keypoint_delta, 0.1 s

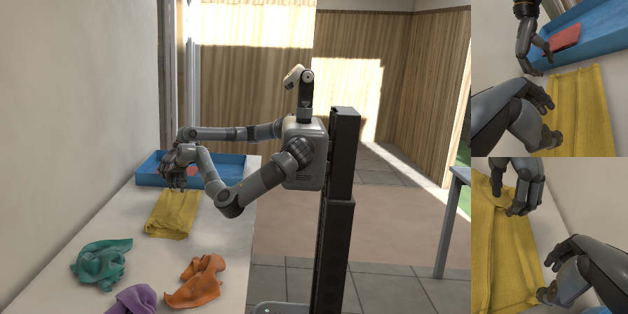R -294 705 1893, -1 100 0, -69 -1 -73, 38, tips 17 20 124, 26 74 125, 6 75 124, -15 75 121. L -233 695 1725, 0 100 0, 53 0 -85, 39, tips 17 -19 123, 26 -75 125, 6 -75 124, -15 -75 121. Base. Camera 1605, 1 30 95, 100 -3 0

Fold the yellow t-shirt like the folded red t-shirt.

R496503501496501508504501490t500499500i500500500m500500500r500500500 L513507535495500493506500509t500500500i500500500m500500500r500501500 B500500500
